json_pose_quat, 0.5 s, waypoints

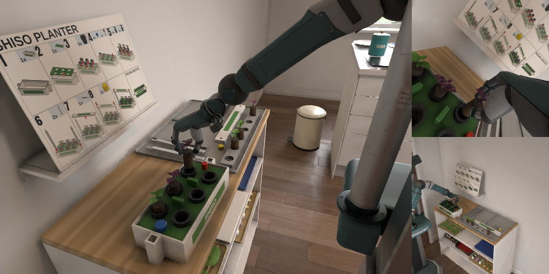R -6 614 1011, -1 9 -100, -8 99 9, 22, tips 15 28 124, 21 65 125, 4 65 125. Base. Camera -554 256 1438, 76 41 -51, 45 -89 -4
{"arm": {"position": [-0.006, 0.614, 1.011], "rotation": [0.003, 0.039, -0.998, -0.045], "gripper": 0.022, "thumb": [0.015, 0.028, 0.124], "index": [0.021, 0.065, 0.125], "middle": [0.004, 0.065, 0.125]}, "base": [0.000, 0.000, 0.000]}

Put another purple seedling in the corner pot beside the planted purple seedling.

{"arm": {"position": [-0.007, 0.614, 1.002], "rotation": [0.003, 0.042, -0.998, -0.045], "gripper": 0.007, "thumb": [0.015, 0.031, 0.123], "index": [0.021, 0.064, 0.125], "middle": [0.005, 0.064, 0.125]}}
